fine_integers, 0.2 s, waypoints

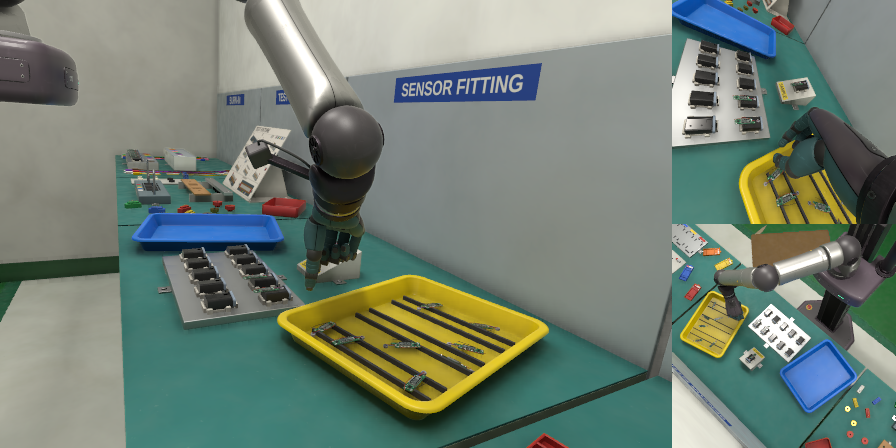R 458 -274 877, -12 10 -99, 57 82 1, 3, tips 15 33 124, 16 60 125, 6 43 74, -10 40 66, -21 39 60. Base. Camera 208 -797 1096, 46 86 -23, 89 -46 7
45767,-27392,87742,-8915,-28636,-895,336,1505,3313,12414,1563,5958,12515,638,4341,7439,-982,4031,6596,-2136,3895,5993,0,0,0

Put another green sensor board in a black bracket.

46499,-29751,87608,-13747,-26408,-919,395,1510,3290,12418,1553,6056,12599,630,4340,7467,-983,4032,6628,-2158,3894,6006,1,3,-2
